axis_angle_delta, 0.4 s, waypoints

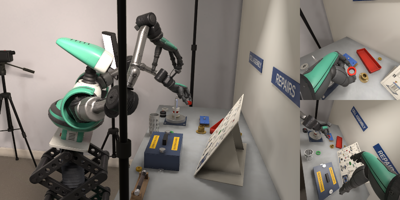R 434 -244 424, 0 -1 -100, 91 42 0, 96, tips 15 -12 123, 21 106 124, 4 106 125, -13 107 122, -28 104 102. L 626 95 170, 43 -38 -82, -67 -74 0, 16, tips 15 -24 125, 15 -67 126, 6 -44 65, -10 -43 58, -22 -42 52. Base. Camera 253 -1455 629, 9 96 -28, 100 -9 1

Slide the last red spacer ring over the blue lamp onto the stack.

right position: 0.0 0.0 -0.1
left position: 1.7 7.9 0.9; rotation: 0.01 0.02 1.00 17.6; gripper: 0.2; thumb: 0.0 -0.5 -0.1; index: 0.1 0.6 -0.1; middle: 0.0 -0.1 -0.1; ring: 0.0 0.0 0.0; little: 0.0 0.0 0.0
base: 0.0 0.0 0.0
